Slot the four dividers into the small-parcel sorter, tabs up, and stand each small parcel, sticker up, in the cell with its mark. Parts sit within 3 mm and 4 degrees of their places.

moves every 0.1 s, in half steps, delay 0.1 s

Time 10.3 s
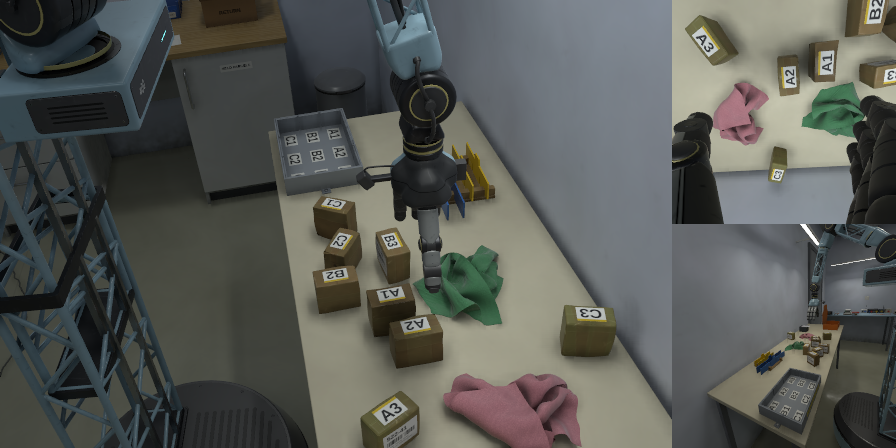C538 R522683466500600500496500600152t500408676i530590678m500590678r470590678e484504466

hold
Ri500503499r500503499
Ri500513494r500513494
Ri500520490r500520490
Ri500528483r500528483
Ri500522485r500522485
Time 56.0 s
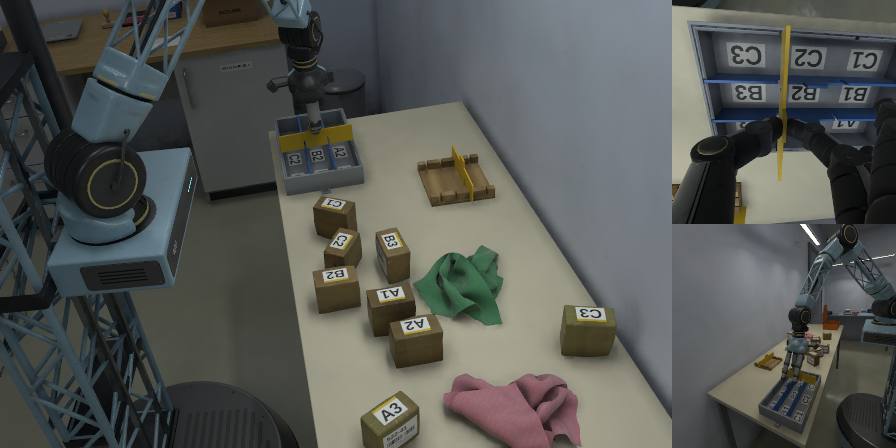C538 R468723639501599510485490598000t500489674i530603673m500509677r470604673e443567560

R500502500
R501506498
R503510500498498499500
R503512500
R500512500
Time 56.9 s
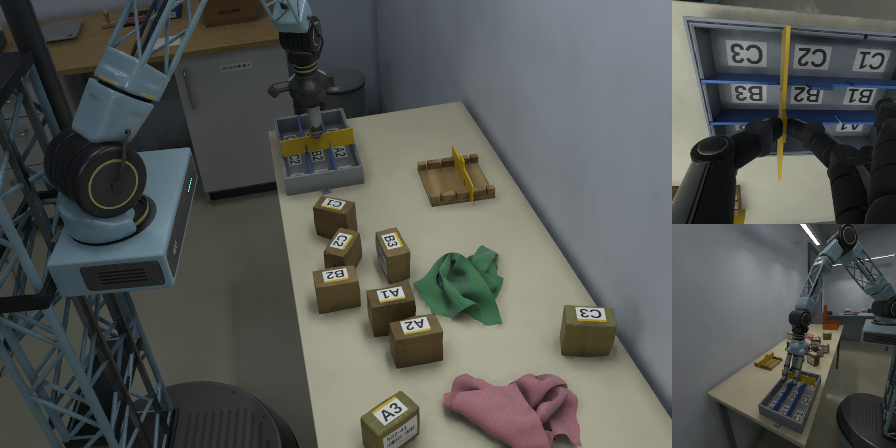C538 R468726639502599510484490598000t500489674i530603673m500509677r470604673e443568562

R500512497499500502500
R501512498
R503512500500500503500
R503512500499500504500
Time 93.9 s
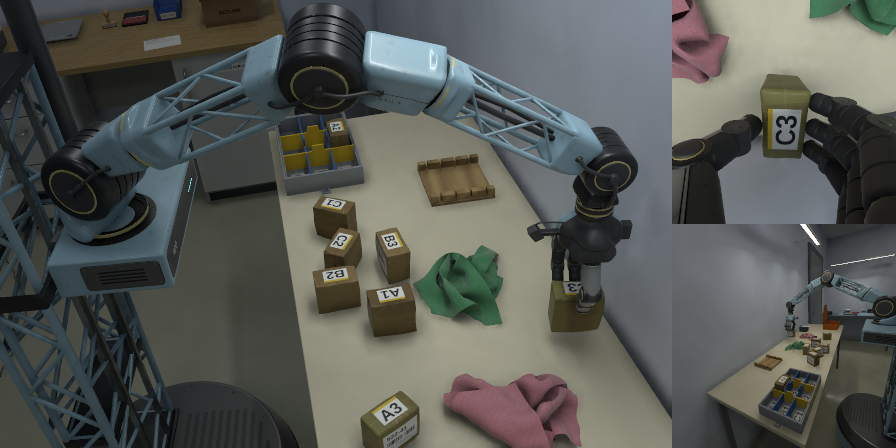C538 R588720477500600503503497600047t500463676i530534678m500534678r470534678e485593469

R407468601499466502500
R406472602500466503500
R406476602502466501500e456440520
R406478602502464501500
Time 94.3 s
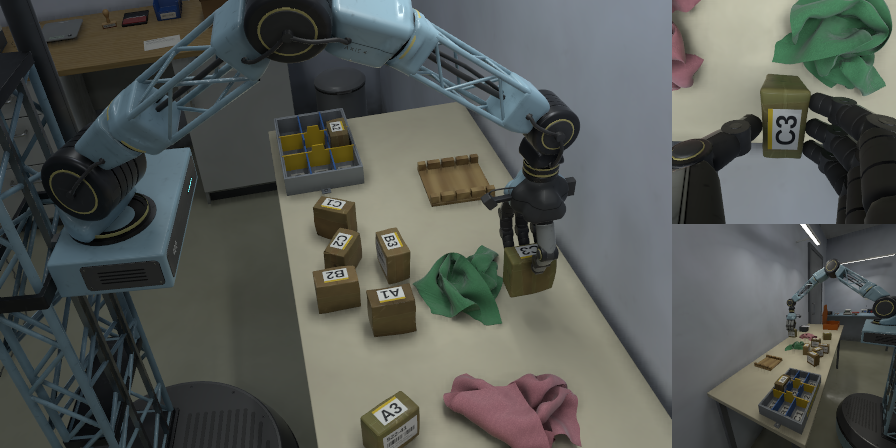C538 R572714494500600502483498598047t500463676i530534678m500534678r470534678e478580473

R406480602500464503500
R406482602500464503500
R406484602500466503500
R406486602502466501500
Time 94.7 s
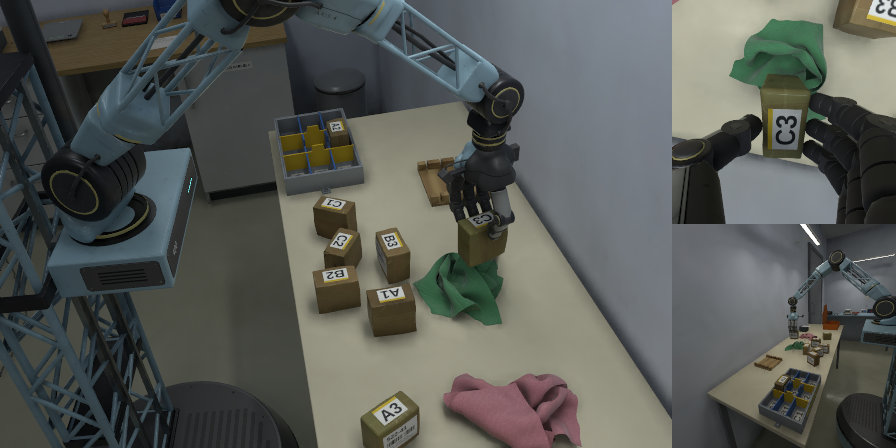C538 R553710515499600502459498591047t500463676i530534678m500534678r470534678e469570479

R406486602502466501500
R408488604502464501500
R406488602500464503500
R406490602500464503500
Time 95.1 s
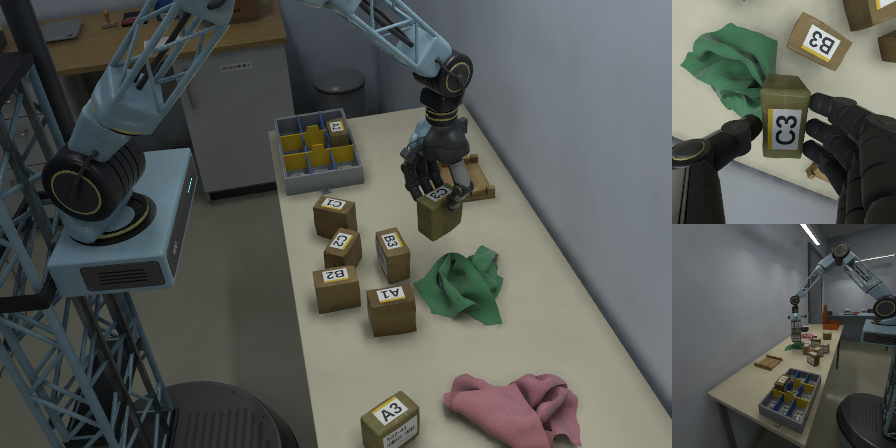C538 R534708535499600502438498578047t500464676i530534678m500534678r470534678e463562487

R406492602499466502500
R406494602500466500500
R406494602502464501500
R406494602502464501500
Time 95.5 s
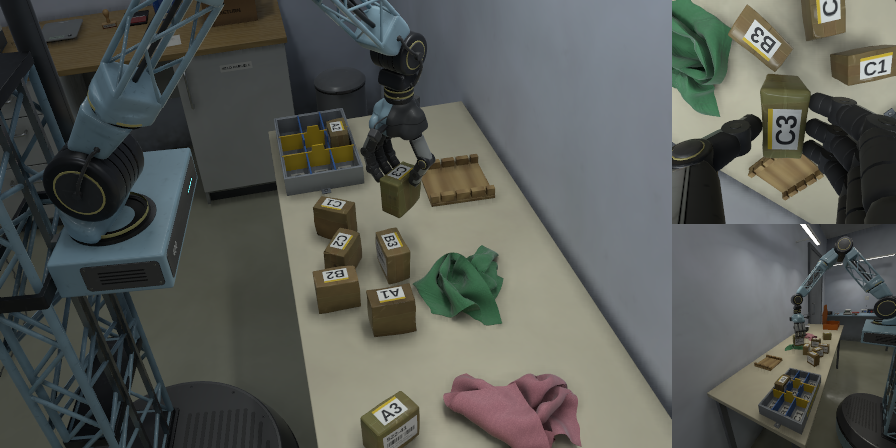C538 R513706559498600501419498559047t500463676i530534678m500534678r470534678e457557498

R406496602500466503500
R405498604502466501500
R404500601502464501500
R406502602500464500500
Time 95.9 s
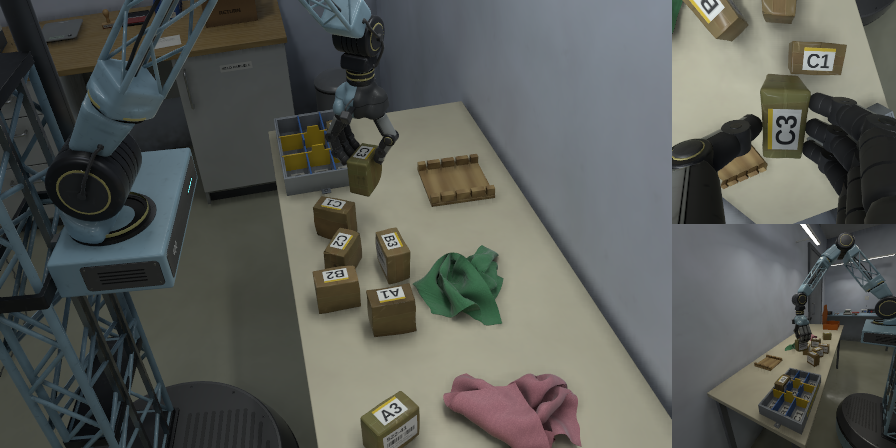C538 R497706577497600500408497540047t500463676i530534678m500534678r470534678e456556505

R406504602499464502500
R405506604500466503500
R407508601502466501500
R407514601502466501500
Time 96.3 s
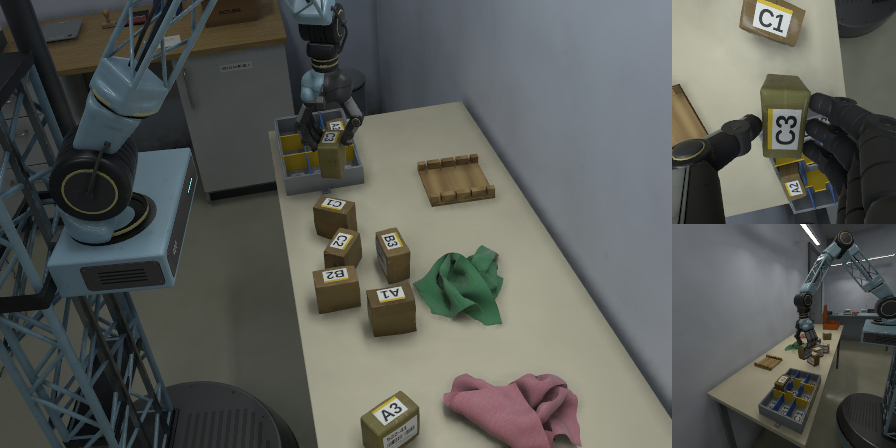C538 R478707598497600499401497516047t500463676i530534678m500534678r470534678e456558518

R408520599502466501500
R419526587502470501500
R434530571502474501500
R456532547500482500500
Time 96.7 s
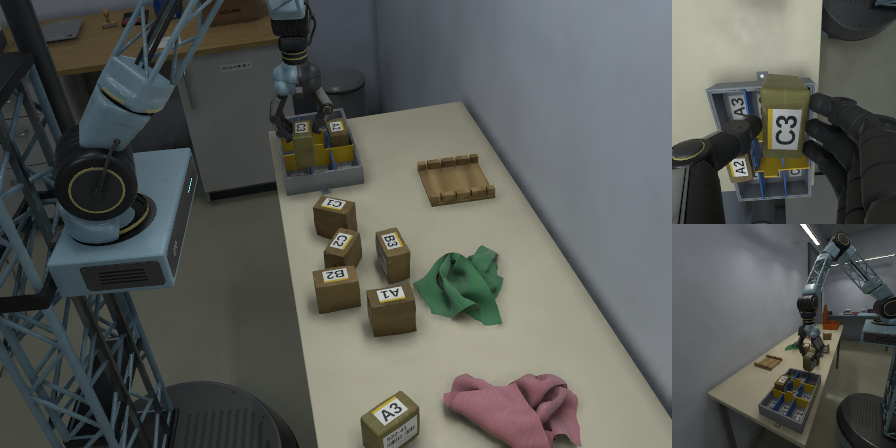C538 R459711619497600499400497491047t500464676i530534678m500534678r470534678e458565536

R474532526500490500500
R490518510
hold
hold
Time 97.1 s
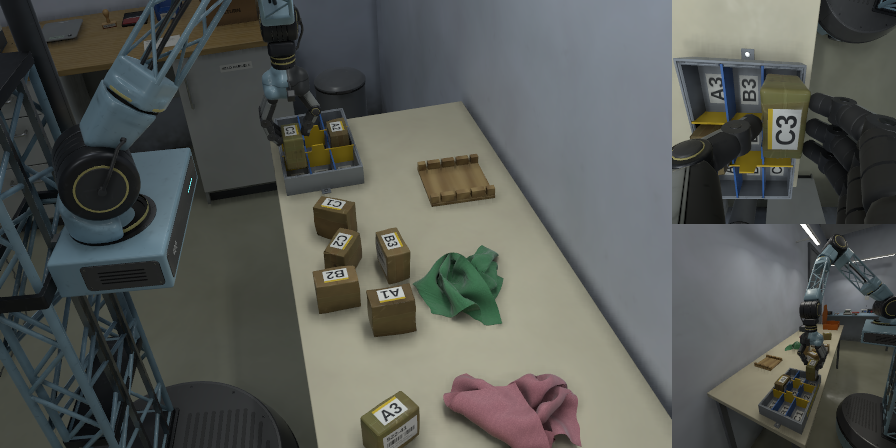C538 R454717625497600498401497484047t500463676i530534678m500534678r470534678e459568542

hold
hold
R501508498503500500500t500508499i500495499m500496500r500495499
R504522498t500507499m500497500r500496499
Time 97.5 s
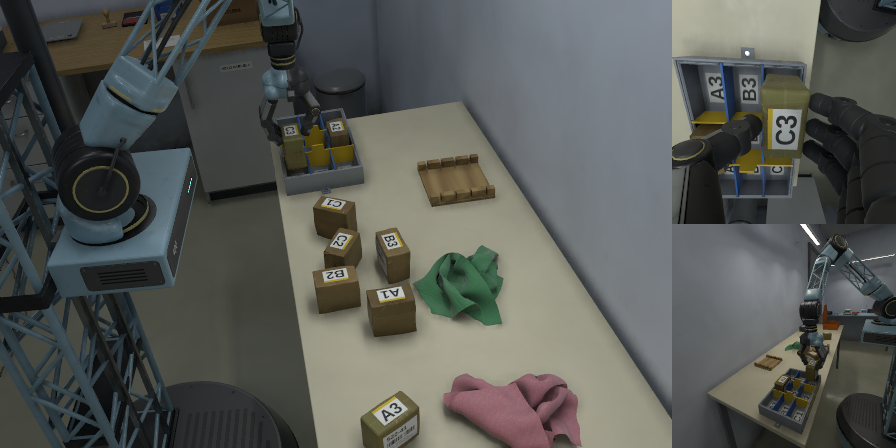C538 R454717625497600499401497484047t500463676i530534678m500534678r470534678e459568541

R502540497t500506499i500496499
R500552500
R500556500i500497499m500498499r500497499
R500548500t500505498
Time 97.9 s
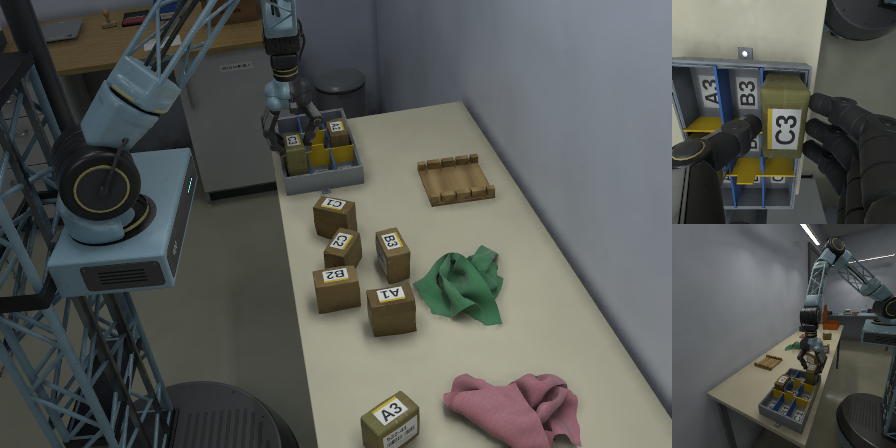C538 R455727625497600500401497484048t500463676i530534678m500534678r470534678e461573546

R501534498
R498520499t500505499m500498500
hold
hold
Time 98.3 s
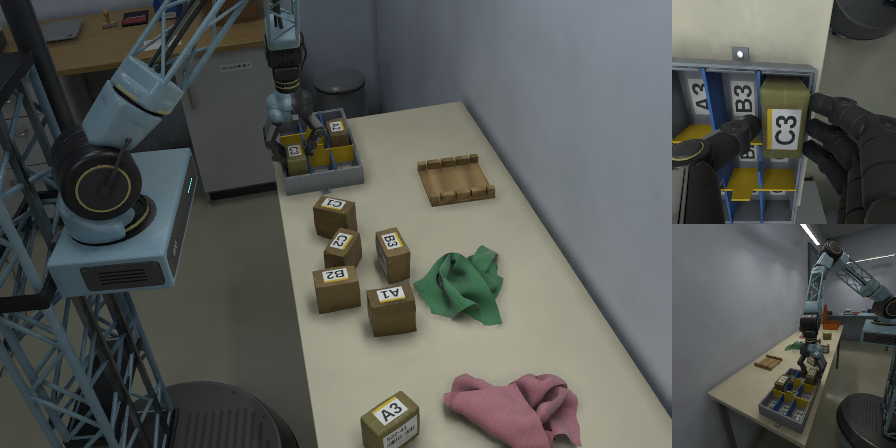C538 R455732625497600500401497484048t500463676i530534678m500534678r470534678e463576549

hold
Rt500503500i500499500m500499500r500499500
Rt500500499i500499500m500500499r500499500
R500496500t500499500i500501500m500501500r500501500
R501494498m500501500
R501478498t500499500i500502500m500502500r500502500
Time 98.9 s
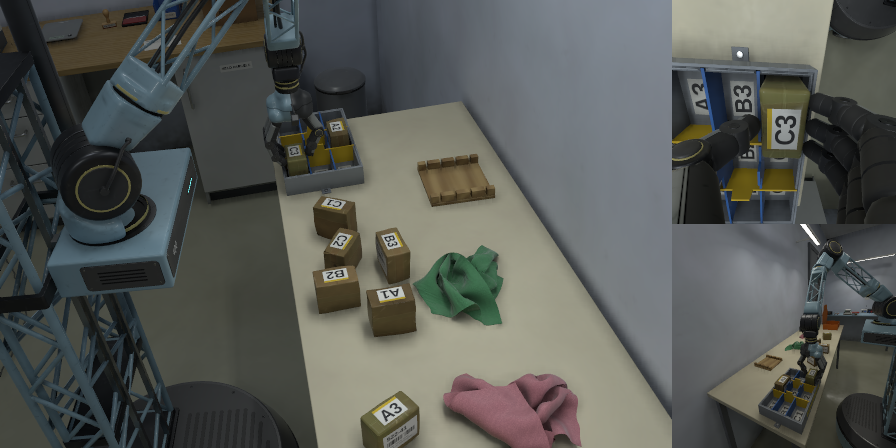C538 R455731625497600500401497484051t500461676i530535678m500535678r470535678e462575548

R504462491500502500500t500499500m500502500
R516450467500506500500t500495500i500505500m500505500r500505500
R531450436500512500500t500494500i500507500m500507500r500507500
R547456408500518500500
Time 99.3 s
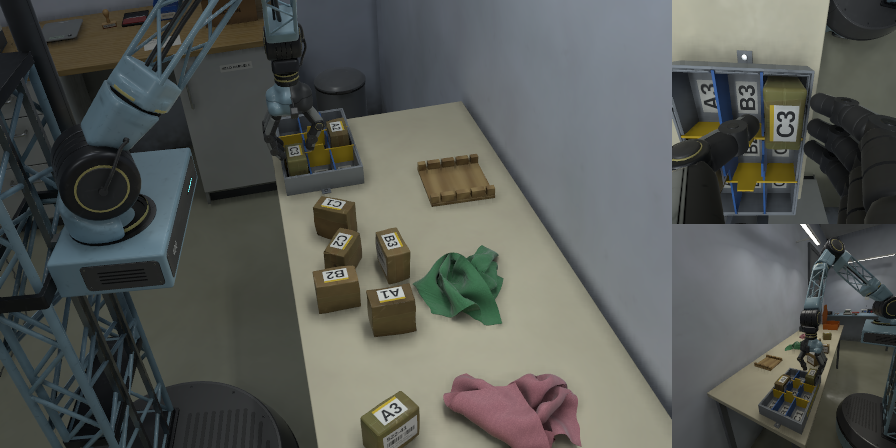C538 R457724620497600500401497487056t500459676i530538678m500538678r470538678e460569540

R555466389500522500500
R558476382499522502500
R558482379499522502500
R556488378499520502500
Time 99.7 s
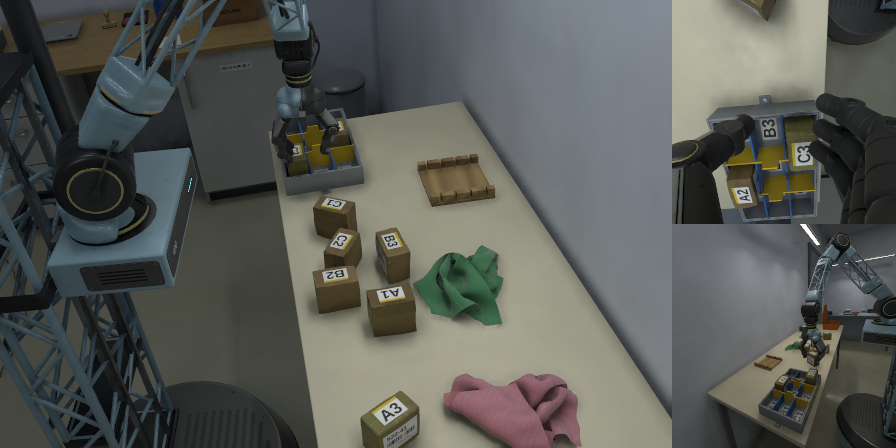C538 R467718599497600500400497501064t500455676i530542678m500543678r470542678e457560521

R555490377498520499500
R553492376498520499500
R552492374498520499500
R550494373499520502500
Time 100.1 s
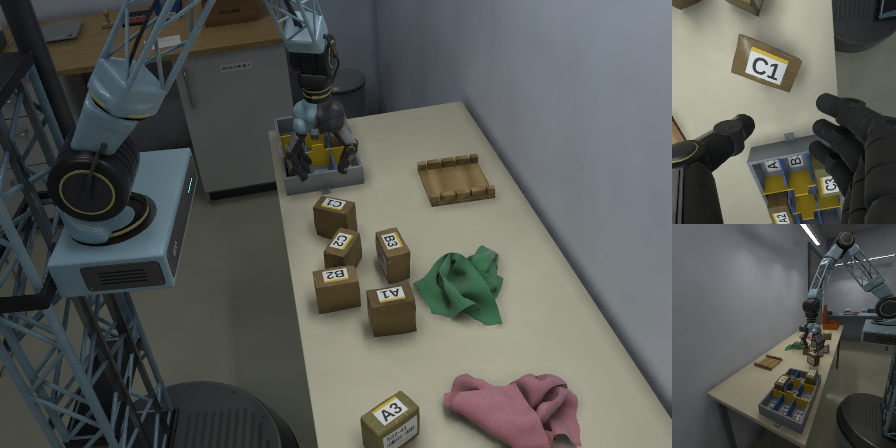C538 R478716574497600501401497516064t500455676i530542678m500543678r470542678e453555505

R547496374499518502500
R546496372498518499500
R541496372498518499500
R539498371498518499500
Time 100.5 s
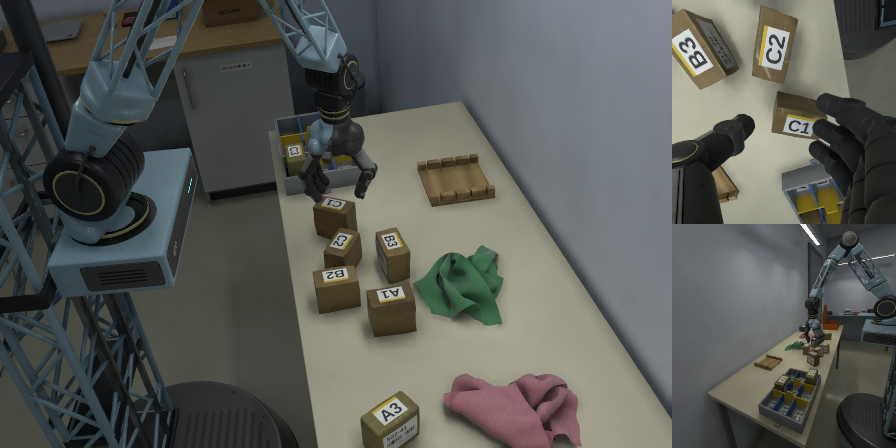C538 R487715548497600501404497528064t500455676i530542678m500543678r470542678e449552490

R538500369500518500500
R535500370498518499500
R531500369497518500500
R528502370497518500500
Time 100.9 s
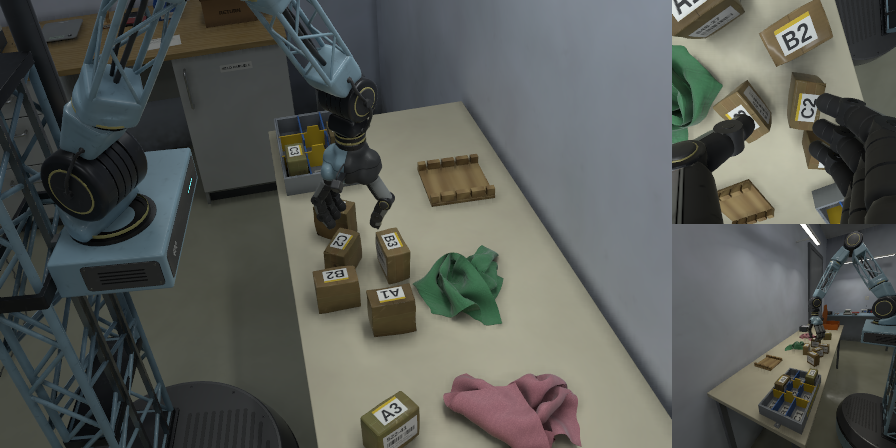C538 R494715522498600502408497540064t500455676i530542678m500543678r470542678e444551476

R526502368500518500500
R523502366500518500500
R520502366498520499500
R517506367498520499500
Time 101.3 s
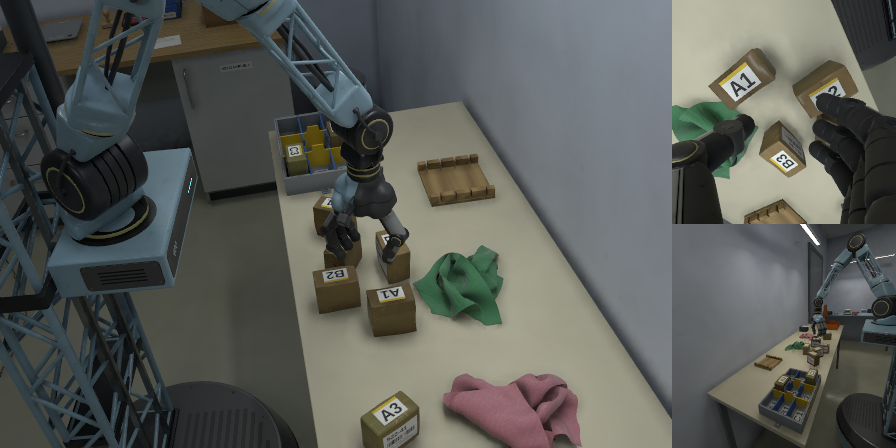C538 R499715495497600502414496551064t500455676i530542678m500543678r470542678e440552463

R516506366498520499500
R511506365497520500500
R511508365497520500500
R510510367498520499500
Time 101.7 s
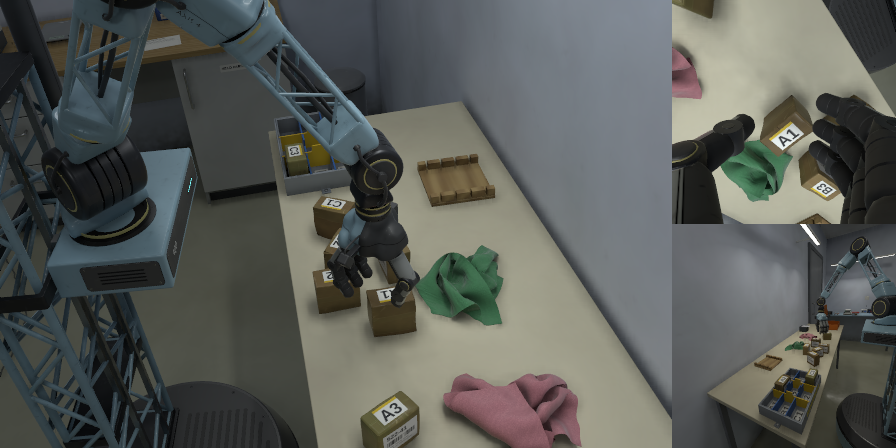C538 R501716468497600502422497563064t500455676i530542678m500543678r470542678e436554451

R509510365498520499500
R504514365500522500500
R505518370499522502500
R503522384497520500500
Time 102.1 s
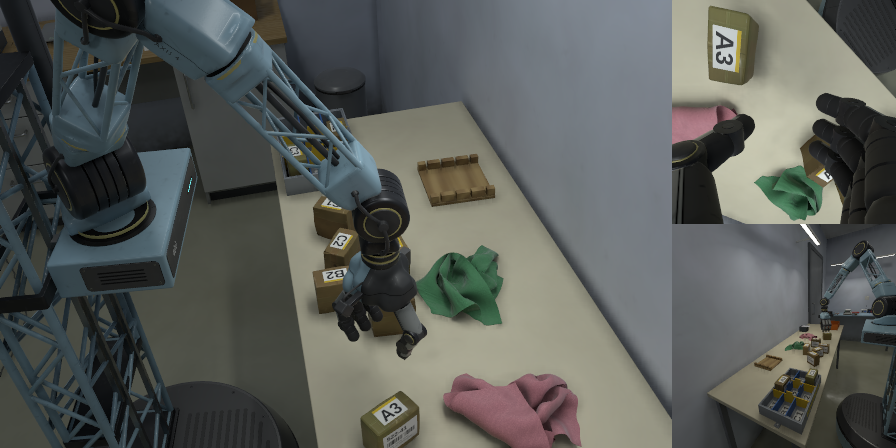C538 R503719441498600503432496573064t500455676i530542678m500543678r470542678e433560439

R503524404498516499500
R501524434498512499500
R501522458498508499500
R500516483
